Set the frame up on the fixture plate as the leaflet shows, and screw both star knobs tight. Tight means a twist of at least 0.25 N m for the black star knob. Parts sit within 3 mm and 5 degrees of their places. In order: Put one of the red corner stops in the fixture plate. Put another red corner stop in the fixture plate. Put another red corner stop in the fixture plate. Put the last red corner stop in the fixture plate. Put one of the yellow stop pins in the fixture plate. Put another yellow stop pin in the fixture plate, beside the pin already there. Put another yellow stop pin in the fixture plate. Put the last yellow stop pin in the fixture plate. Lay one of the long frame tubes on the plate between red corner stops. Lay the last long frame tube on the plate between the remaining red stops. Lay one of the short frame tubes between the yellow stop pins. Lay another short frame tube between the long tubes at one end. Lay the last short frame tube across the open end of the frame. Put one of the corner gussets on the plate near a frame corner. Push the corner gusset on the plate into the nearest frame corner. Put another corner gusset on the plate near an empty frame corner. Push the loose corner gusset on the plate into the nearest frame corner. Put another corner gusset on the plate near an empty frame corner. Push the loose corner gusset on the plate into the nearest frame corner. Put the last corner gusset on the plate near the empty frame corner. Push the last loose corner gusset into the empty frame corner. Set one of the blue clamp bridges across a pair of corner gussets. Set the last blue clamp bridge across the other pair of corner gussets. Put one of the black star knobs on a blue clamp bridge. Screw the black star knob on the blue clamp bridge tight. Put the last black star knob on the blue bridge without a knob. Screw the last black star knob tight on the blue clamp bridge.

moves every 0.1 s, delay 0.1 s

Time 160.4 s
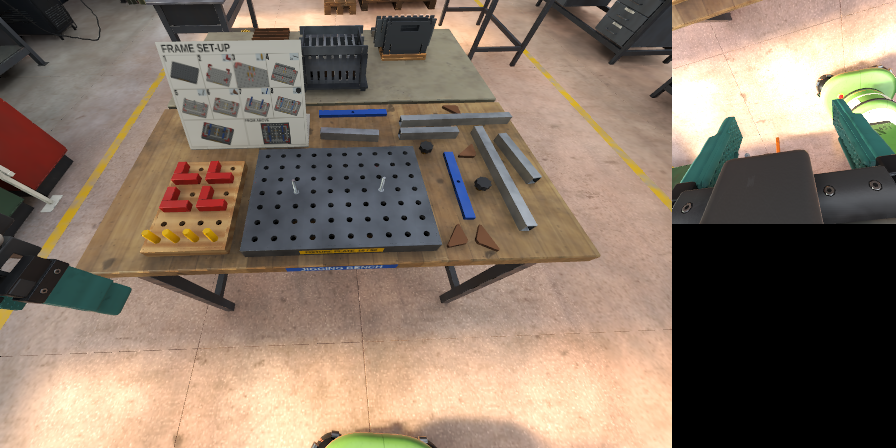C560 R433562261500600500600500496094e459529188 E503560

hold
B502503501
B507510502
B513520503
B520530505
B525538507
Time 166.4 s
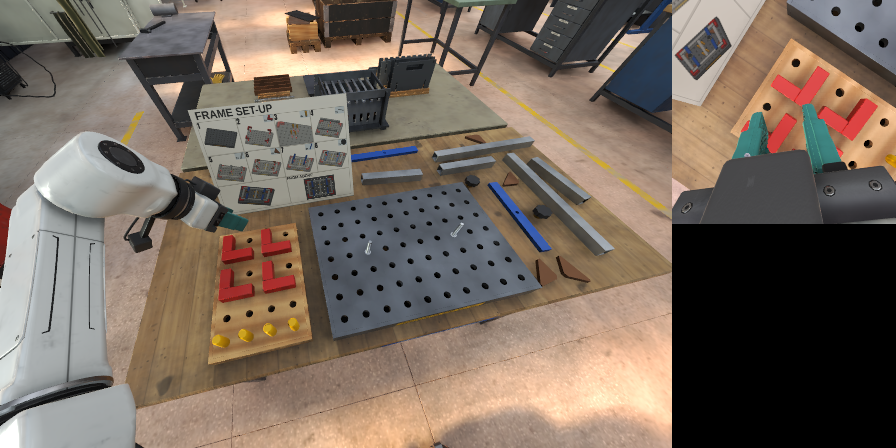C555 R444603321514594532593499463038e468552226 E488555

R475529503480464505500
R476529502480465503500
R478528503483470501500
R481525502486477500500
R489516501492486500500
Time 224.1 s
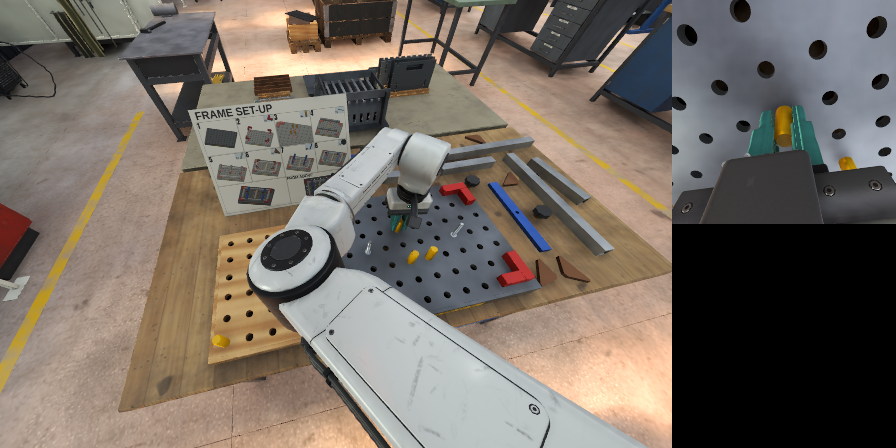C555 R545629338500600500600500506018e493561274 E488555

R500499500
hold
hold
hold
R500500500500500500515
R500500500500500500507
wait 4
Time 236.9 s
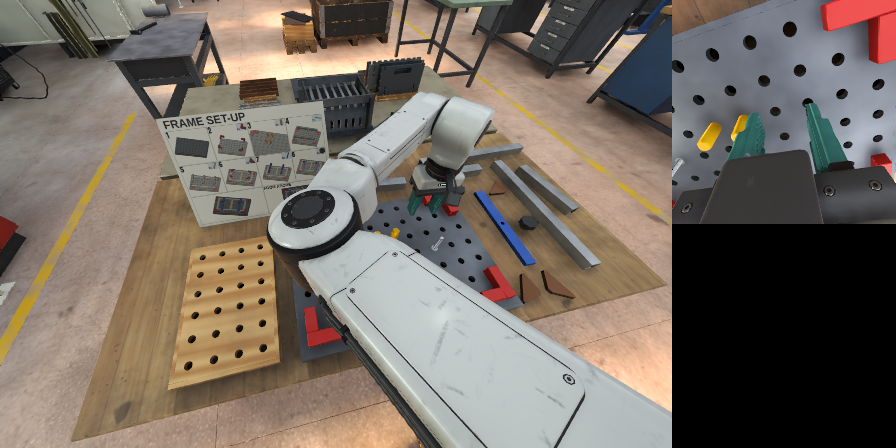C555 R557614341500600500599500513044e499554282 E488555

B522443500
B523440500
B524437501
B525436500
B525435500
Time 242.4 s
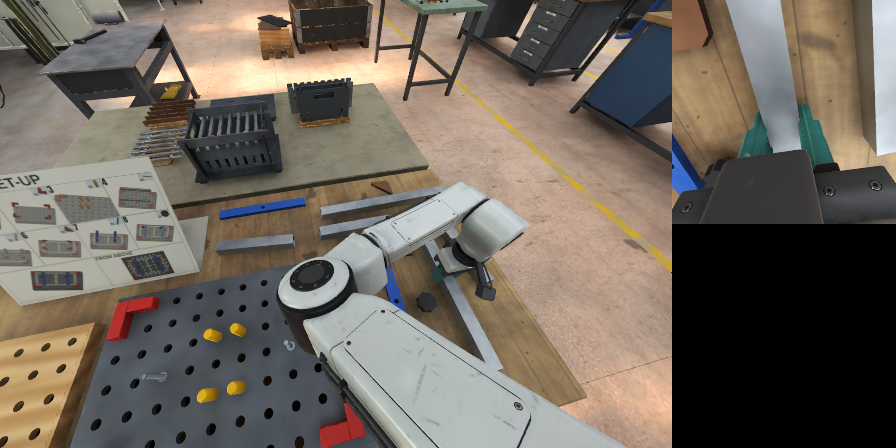C555 R572638306500600500598500521030e497571271 E488555

R467463491500509500500e470475484
R451472486500512500500e461473469
R443483482500515500500e459475457
R440489479500516500500e460475449
R441490477500517500500e464472446
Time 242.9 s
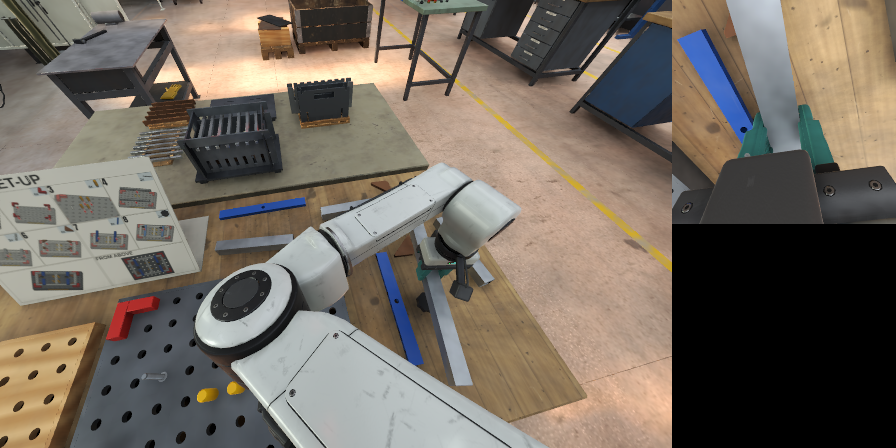C555 R550624299500600500600500497030e478558253 E488555

R441490475499519500500e469470444
R441490473499520501500e474470441
R443490471500520501500e480469440
R444489469500521500500e487478434
R445489468499522500500e494488432
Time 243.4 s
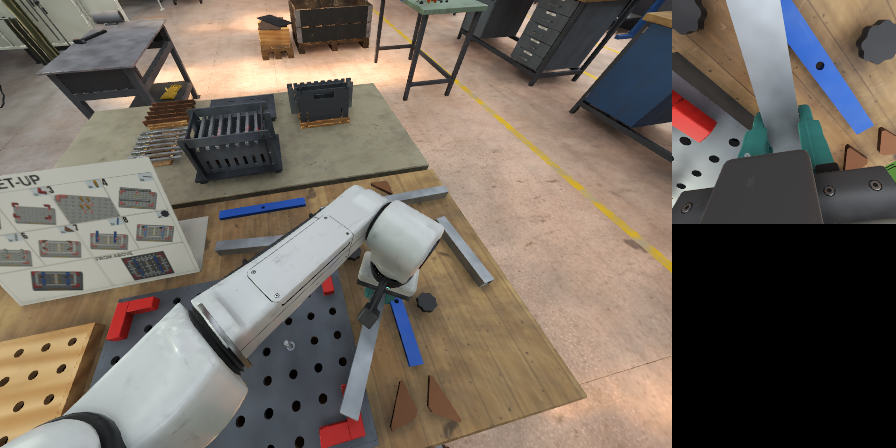C555 R517620283500600500590500456030e465543220 E488555

R446490466499522501500e498483434
R447490464500522501500e503475439
R449489461500521500500e507470441
R450490460500521500500
R451490459500520501500
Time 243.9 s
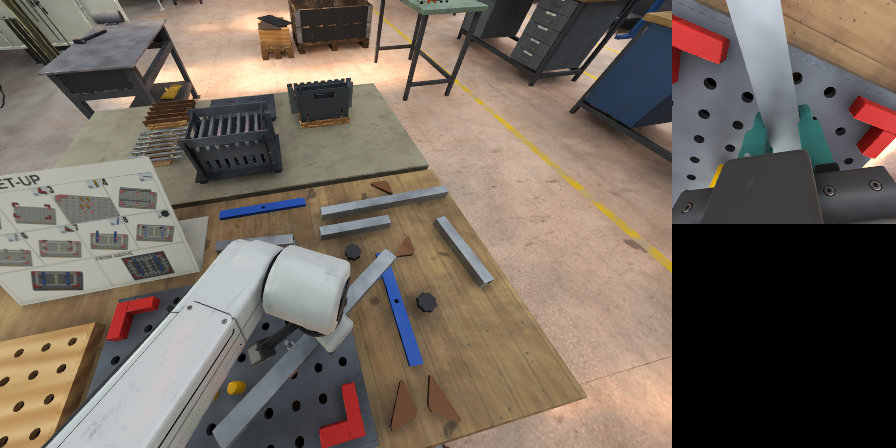C555 R492615265501600500567500426030e468531187 E488555

R452489457499519501500
R454490455499518501500e520479455
R456490454500517501500e522482459
R458491454500515501500
R463495456500512501500
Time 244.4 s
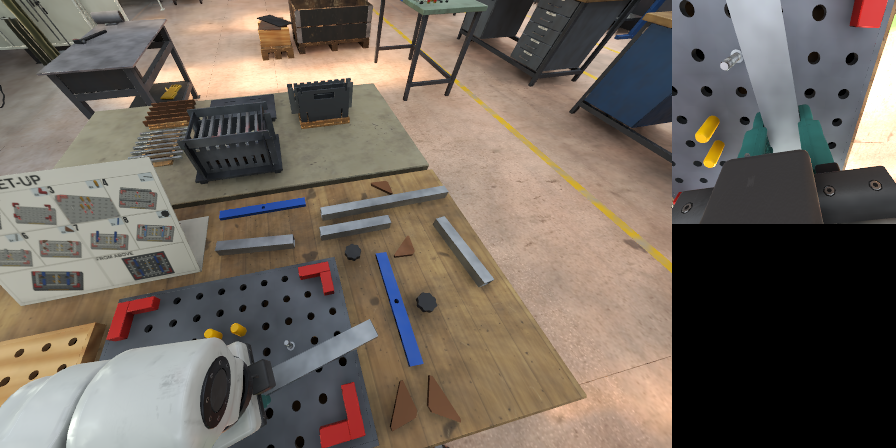C555 R465611239500600500534500406030e480523163 E488555

R468500462500510501500
R480510475499507500500e508503489
R491517488499504500500
R498512497
hold
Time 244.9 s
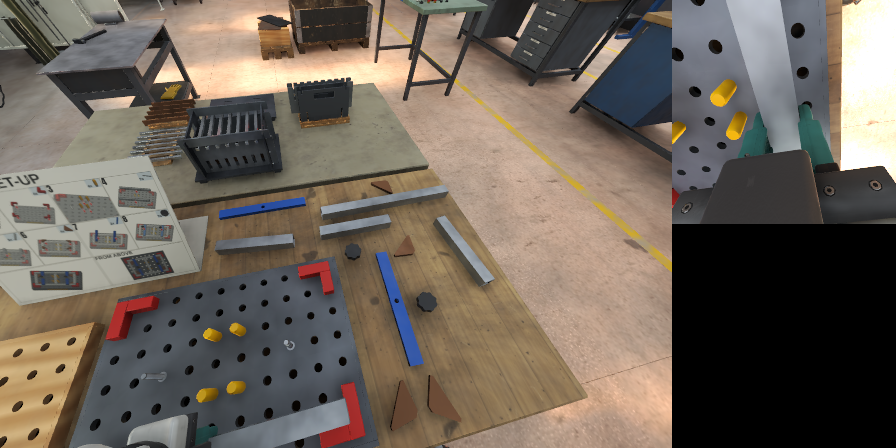C555 R456616227500600500523500403030e484525157 E488555

hold
R498508502500501503500
R497518502500501505500
R498519502500500503500
R500514500
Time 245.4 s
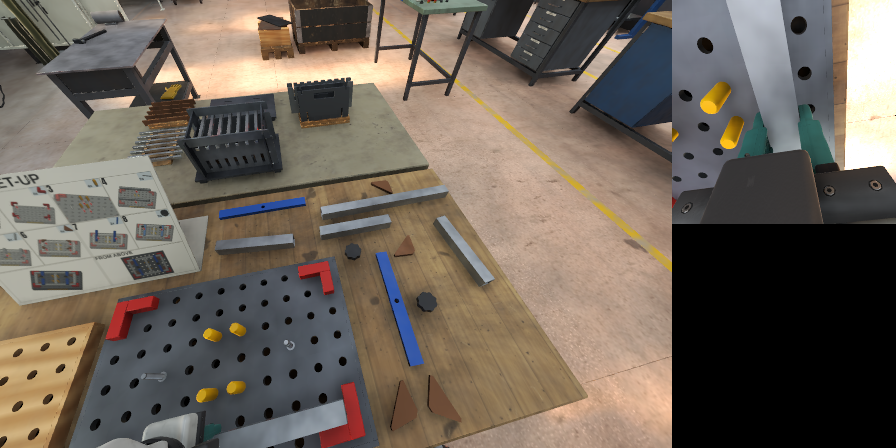C555 R455622228495600499522500402030e483529158 E488555

R503508501
R505502501
R504500501500500499500
R502502500500500497500e499500501
R502504500501500497500e499501502
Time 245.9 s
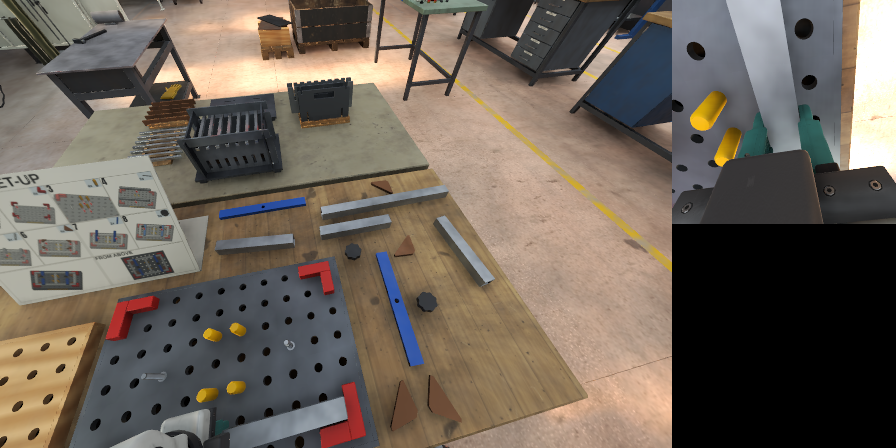C555 R456626228496600499523500403030e483532159 E488555

R501505500501500497500e500506501
R501506499e500506501
R500505498
R500504497
R501503497
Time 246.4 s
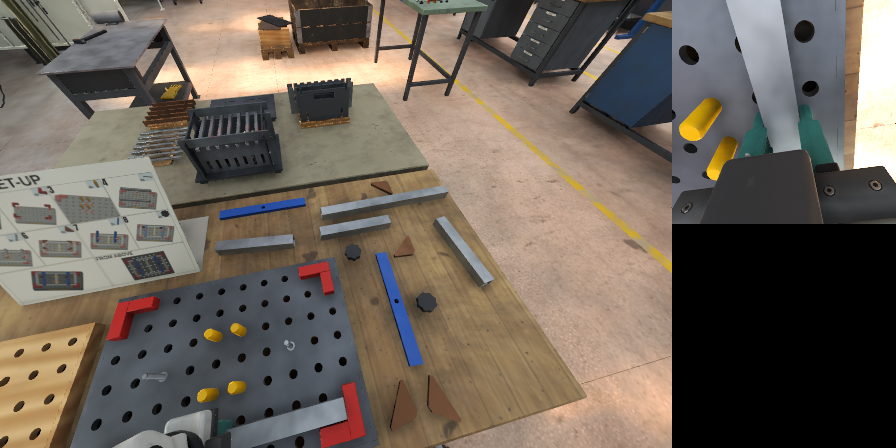C555 R456631228500600500523500403030e483535159 E488555

R501501498
hold
hold
R500497500
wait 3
R500500500500500500514
R500500500500500500506
hold
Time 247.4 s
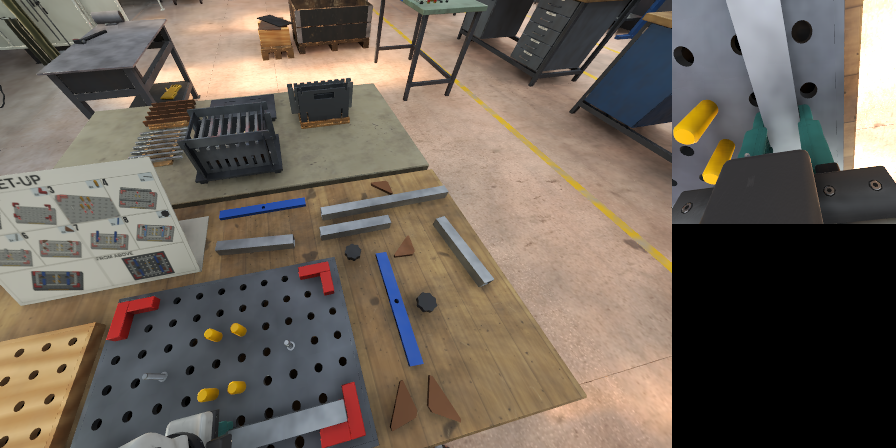C555 R456631227500600500522500403030e483535159 E488555

hold
hold
hold
R501499500500500500508
R501490499
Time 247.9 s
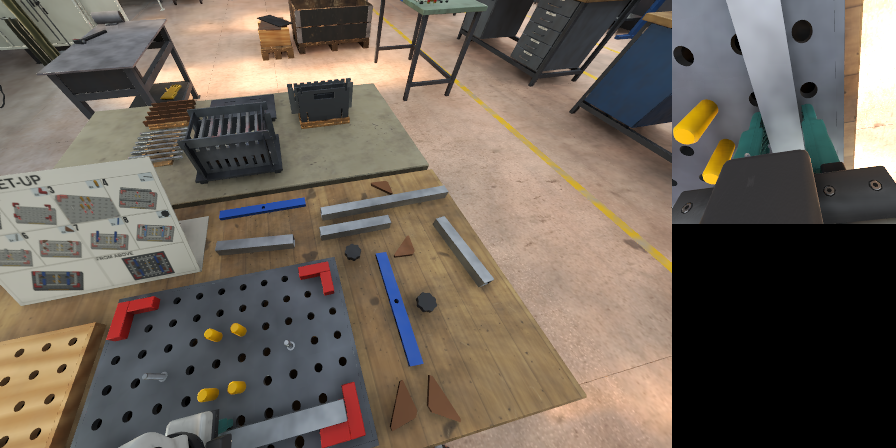C555 R456631227500600500523500403036e483535159 E488555

R501477499
R502468504
R504465512
R509475528e488485517
R515489544e478495533
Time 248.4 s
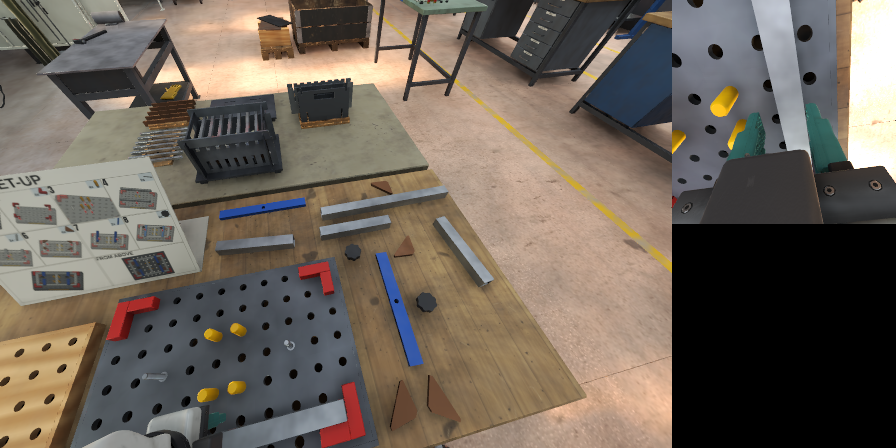C555 R458617233500600500523501403044e482527160 E488555

R519499556e473504543
R521503560e474510550
R521503561e476510555
R521503562
R521503562
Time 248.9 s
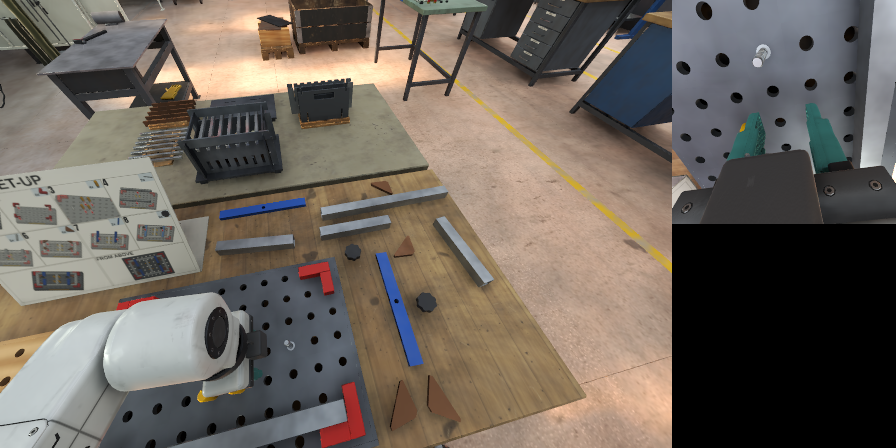C555 R468618264500600500523500403044e468531187 E488555

R521503562500499500500e489524555
R520503562e495533556
R521503561e500533557
R521503561e502520558
R521503561
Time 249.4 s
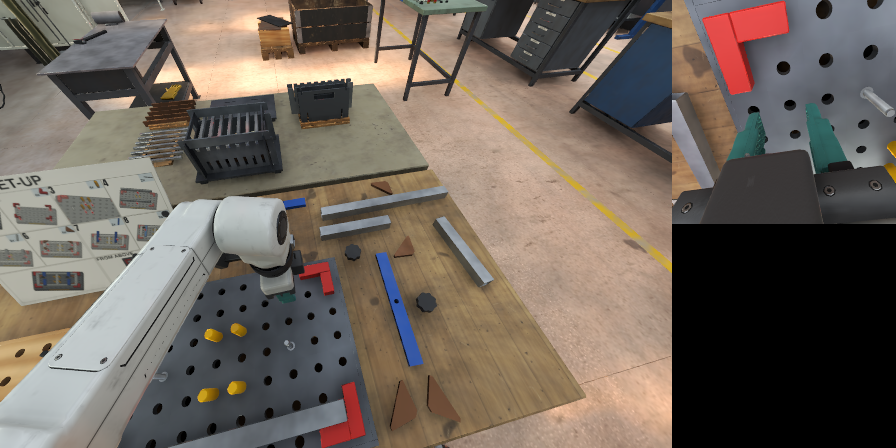C555 R479620297500600499523499403044e465544218 E488555

R521503562
R521503562
R520502562e518502560
R521502562e523501560
R521502562e528502559
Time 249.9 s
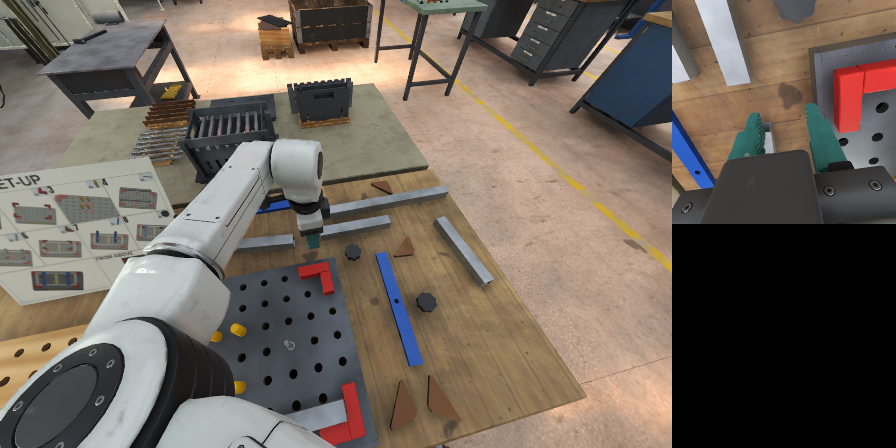C555 R490621330500600499523499403044e474547251 E488555

R520503561e533502558
R518502556e535501553
R516502549e535502544
R510501532e524500528
R503500514
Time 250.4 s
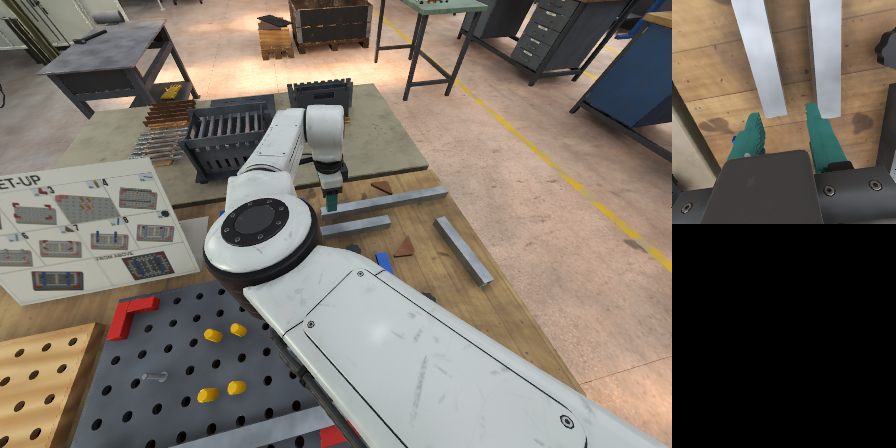C555 R499623356500600499523499403044e490548276 E488555

R498499503501499501500
hold
R499499500501500500500
R499499499
hold
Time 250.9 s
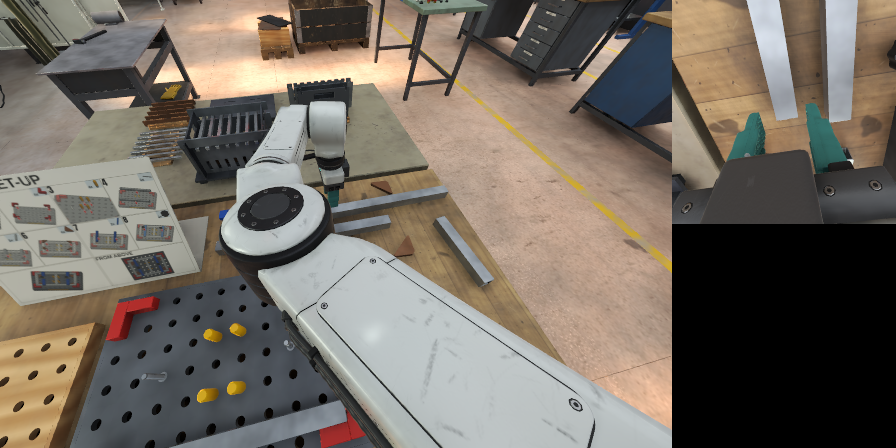C555 R498623357500600500524500403044e490547277 E488555

R501500500
R511502503
R527505506
R543508510
R552510512
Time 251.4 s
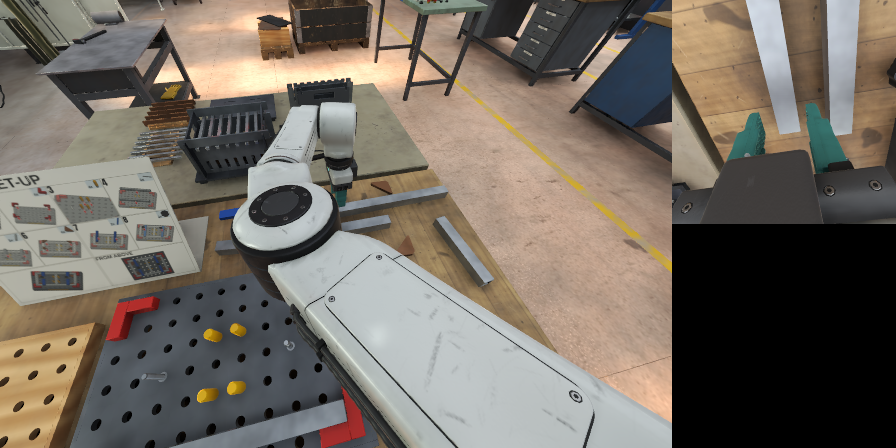C555 R508625360500600500524500403044e494549280 E488555

R558510514e529504523
R559510514e532503524
R554510513e532504521
R547510510
R533512507
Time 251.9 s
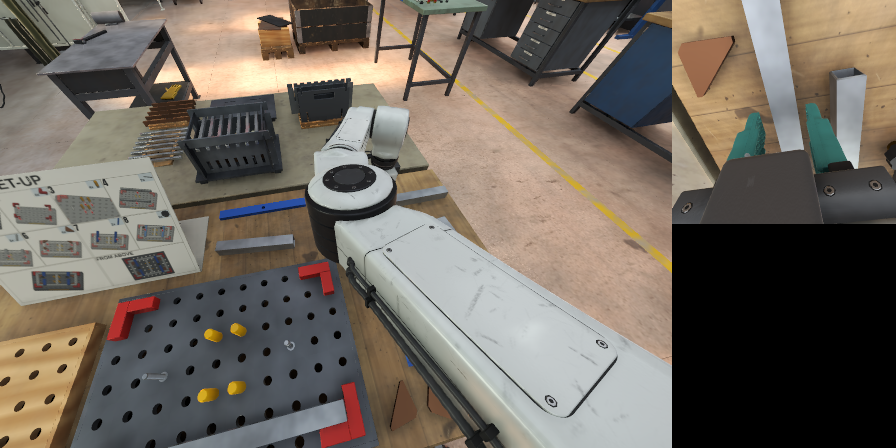C555 R539631367500600500524500403044e510552291 E488555

R518518504500501500500
R507523502
R503525500500500500474
R500518500
hold
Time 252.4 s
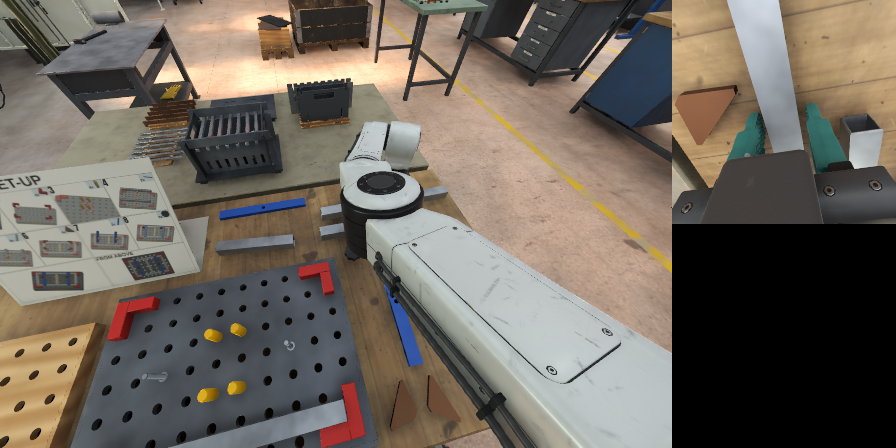C555 R542642368500600500523500403044e518558293 E488555

R500500501
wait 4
R500500500500500500505
hold
hold
hold
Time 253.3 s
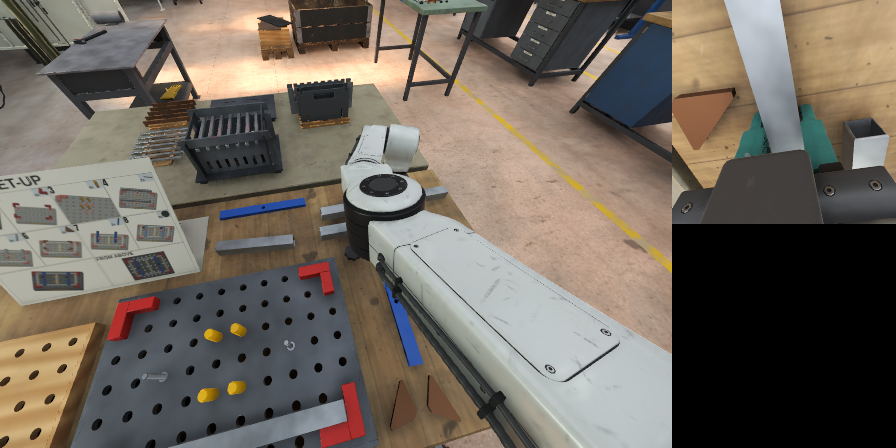C555 R542642368500600500524500403034e518558293 E488555

hold
hold
R500499499
R500497499
R500496500500500500479
hold
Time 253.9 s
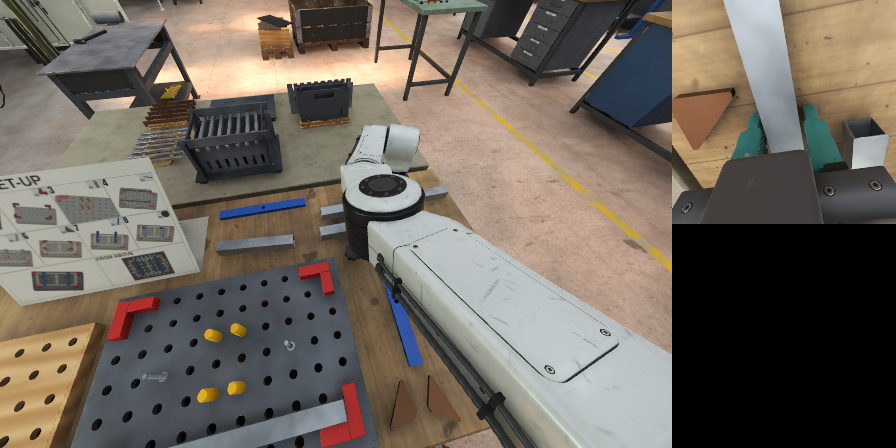C555 R542641368500600500524500403039e518558293 E488555

hold
hold
hold
hold
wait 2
R498486498
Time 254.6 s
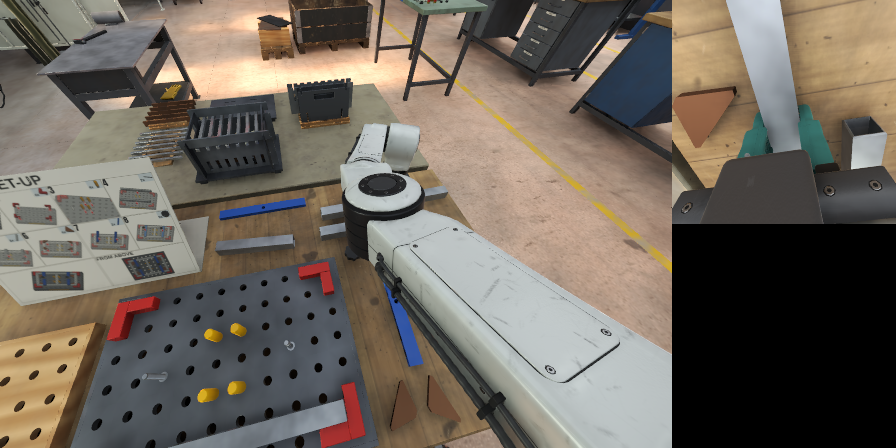C555 R542641368500600500524500403030e518558293 E488555

R495473495
R483468488e469481489
R471473477
R458481467
R452486462
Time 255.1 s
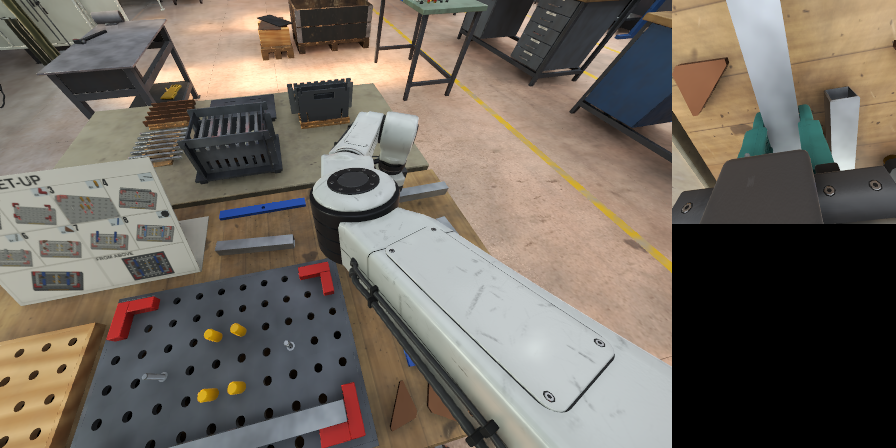C555 R533630361500600500523500403030e501552284 E488555

R449490460e453495457
R449490459e457492456
R449491459e462493455
R449491459500500500500e466493454
R449491459e470493453
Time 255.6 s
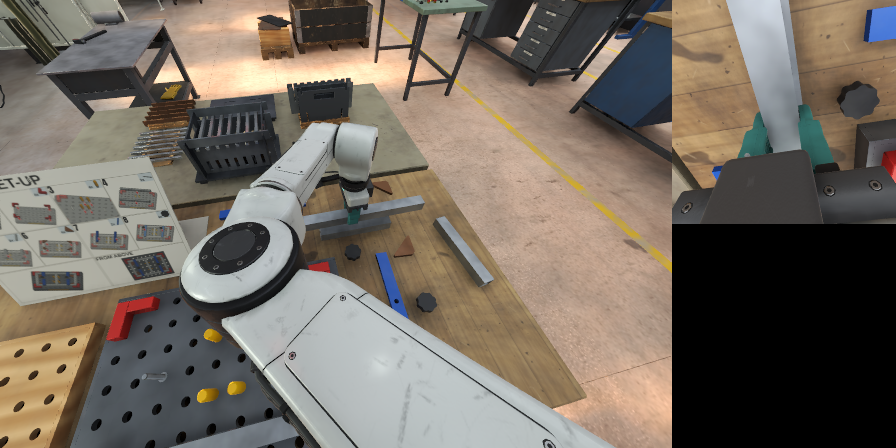C555 R505626338500600500523500403030e479549261 E488555

R449490459e474492454
R449490459e478493454
R449490459e481492454
R450490460e485493456
R450491460e488492457
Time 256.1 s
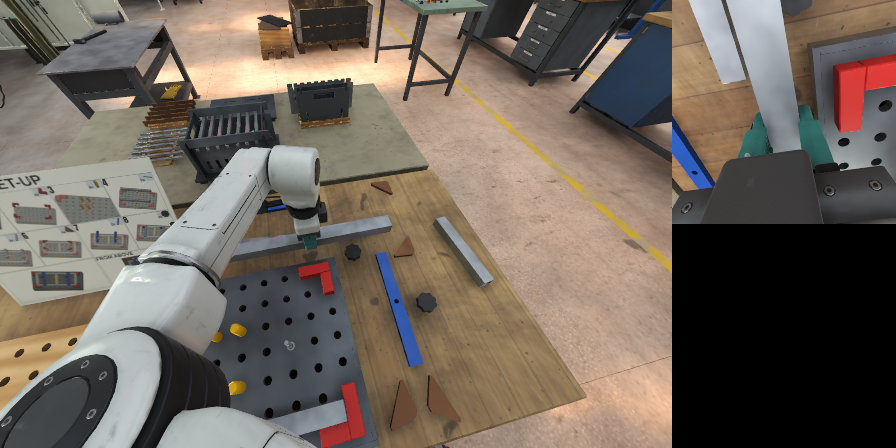C555 R480622318500600500523500403030e468546235 E488555

R450491460500500500500e491493458
R450491459e493492460
R450490460e495492463
R451490461e497492467
R457491465e499495472
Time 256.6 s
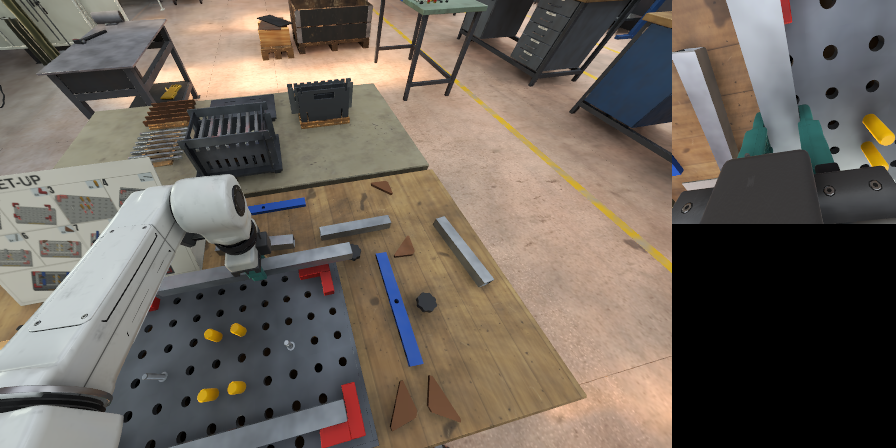C555 R452618294500600500522500402030e465542214 E488555

R465492471e499495481
R480495483e499496491
R492497494
hold
hold
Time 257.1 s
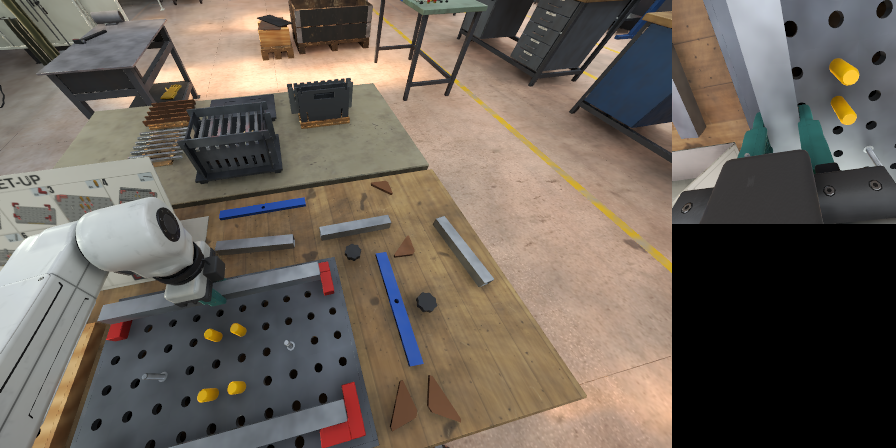C555 R442617286500600500523500403030e465541209 E488555

R500507499499500502500
R500516498499500504500
R500518498499500504500
R500513499
R503508500
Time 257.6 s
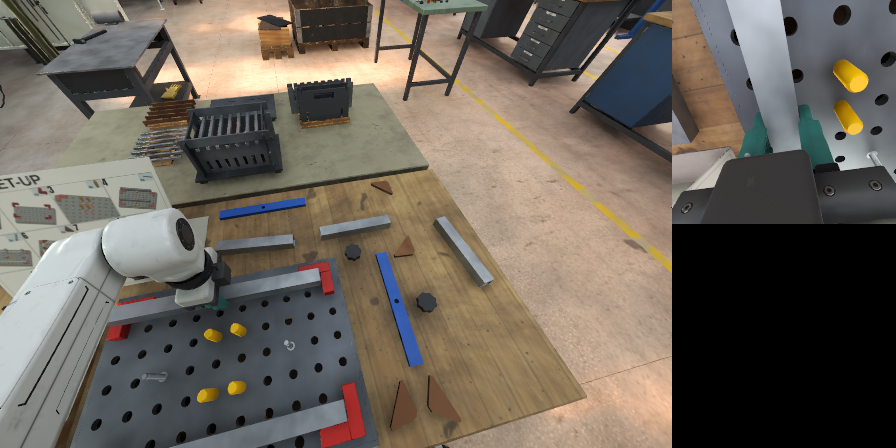C555 R442624286495600499523500403030e466545209 E488555

R505502501
R504500501500500499500
R502502501501500497500
R502504501501500496500
R501504500501500497500
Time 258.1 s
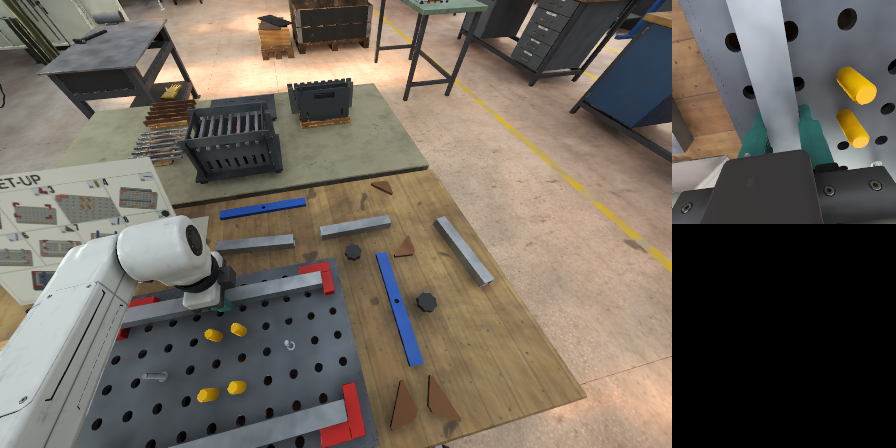C555 R442627286498600499523500403030e466547210 E488555

R501505501
R500505502
R499504503
R500503503
Re500500502
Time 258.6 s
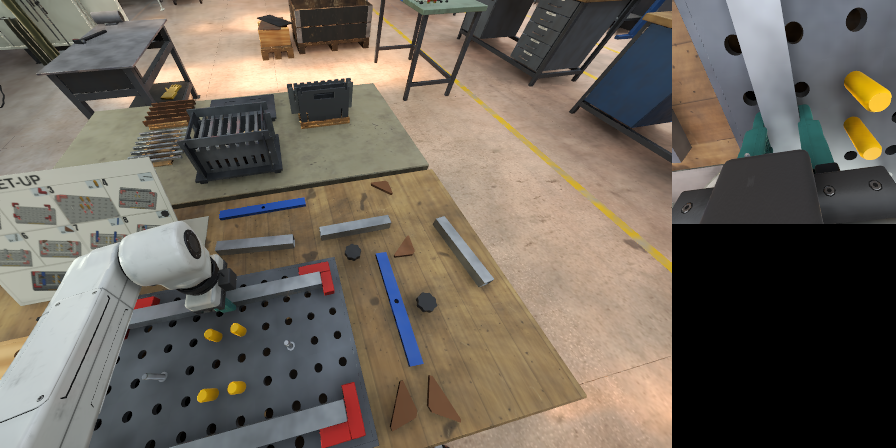C555 R442631287500600500523500403030e467550211 E488555

R500499501
hold
hold
R500497500
hold
hold
hold
R500500500500500500515
R500500500500500500506
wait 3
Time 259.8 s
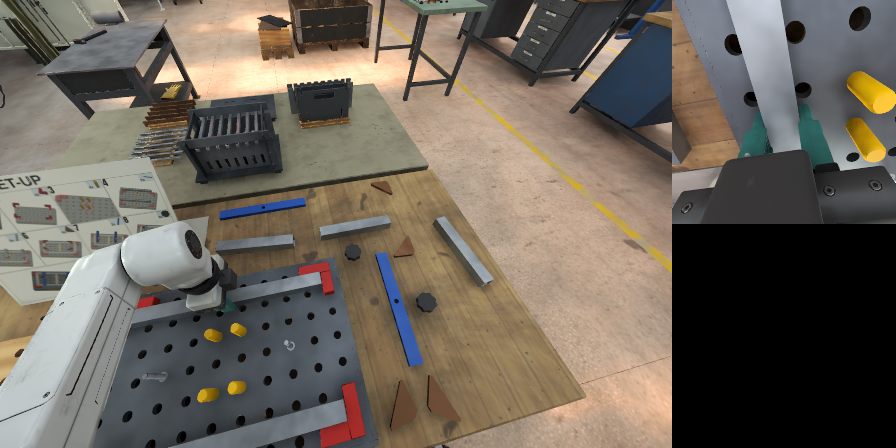C555 R442631287500600500523500403032e467550211 E488555

hold
R501495500500500500508
R501482500
R502470502
R506466506
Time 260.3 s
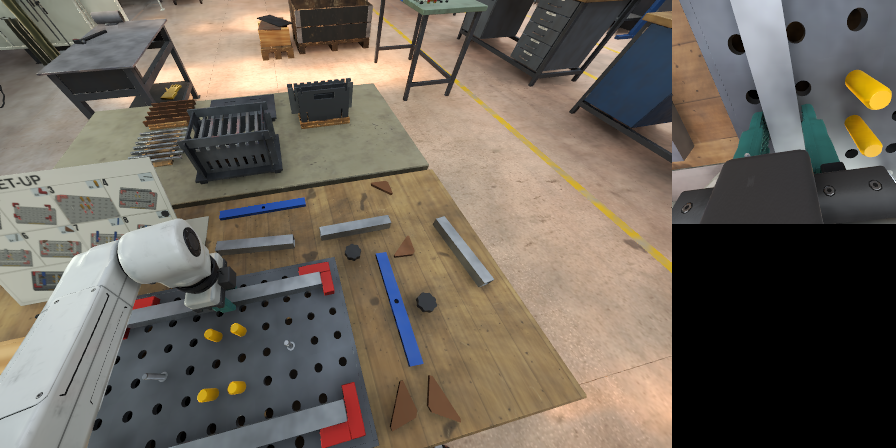C555 R442626287500600500523500403036e466546210 E488555

R514471513
R527485524e498490518
R537497534e500497527
R543503540e502502535
R545505542e504504539
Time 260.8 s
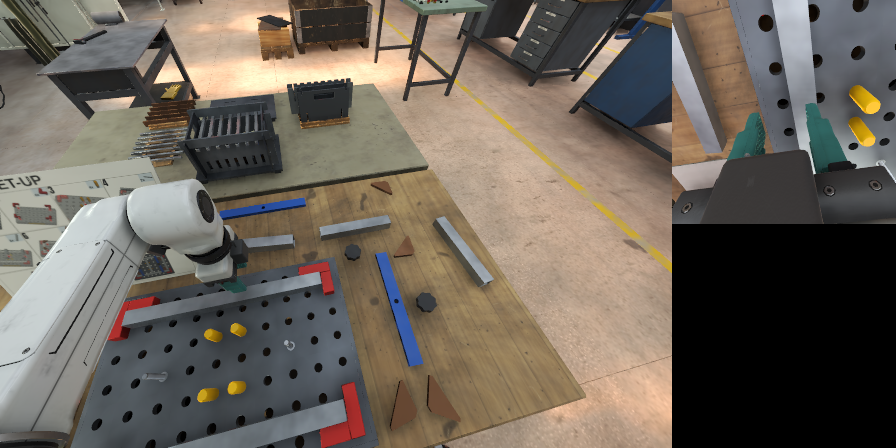C555 R455617299500600500523500403044e465543221 E488555

R546506542
R546506542
R546505542
R546505542e515505547
R545505541e517503545
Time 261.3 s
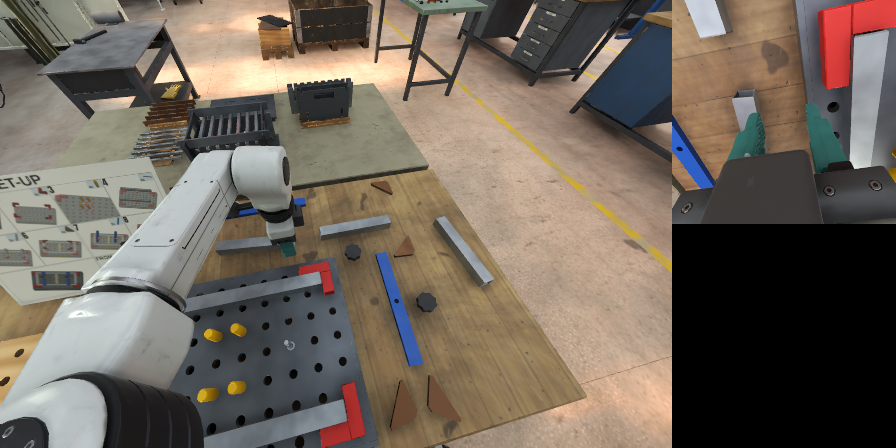C555 R479620322500600500523500403044e471546244 E488555

R542505538e519503543
R535504532
R525502523
R512501511
R504500503
